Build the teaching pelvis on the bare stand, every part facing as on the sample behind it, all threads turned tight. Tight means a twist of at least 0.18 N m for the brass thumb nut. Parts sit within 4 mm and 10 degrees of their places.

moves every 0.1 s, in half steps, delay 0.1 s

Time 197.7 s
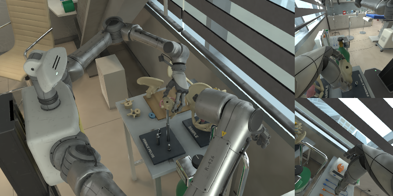C539 R555659390500600500593500537103t509490633i525612635m507613635r489613631e494654318 L511711501455587481454496589083t511497634i526398636m507399635r489454560e449654576

L497520501t499477500
L497530501t499477499
L497536501t499476499
L496546502t499476499e508524498
L496554502t499477499e512526496
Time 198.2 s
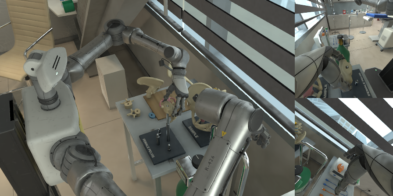C539 R555659390500600500593500537103t509490633i525612635m507613635r489613631e494654318 L511718501454587481454496589083t511497634i526398636m507399636r489454560e450658576

L497558501t499477499e513528495
L497560501t499477499
L497558501t499477499
L497554501t499477499
L497542501t498477499
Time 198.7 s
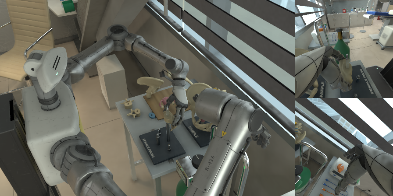C539 R555659390500600500593500537103t509490633i525612635m507613635r489613631e494655318 L511735501454587481454496589083t511497634i526398636m507399636r489454560e452667576

L497526501t498477499
L497510501t498477499
Lt498477499
Lt498477499
Lt498477499
Lt498477499
Lt498477499
